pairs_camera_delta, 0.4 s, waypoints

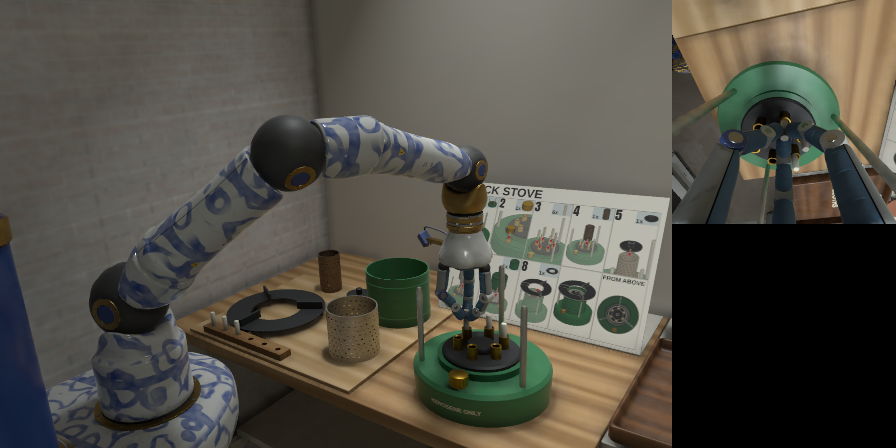R 225 151 980, 8 96 28, 98 -12 15, 4, tips 0 -10 146, 9 5 146, -9 5 146. Base. Camera 559, -7 -96 -27

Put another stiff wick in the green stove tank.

position x=+1 y=+12 z=+4 grip=+1 thumb thumb_x=+0 thumb_y=-1 thumb_z=+0 index index_x=+1 index_y=+1 index_z=+0 middle middle_x=-1 middle_y=+0 middle_z=+0 | base forward=+0 left=+0 turn_left=+0.0
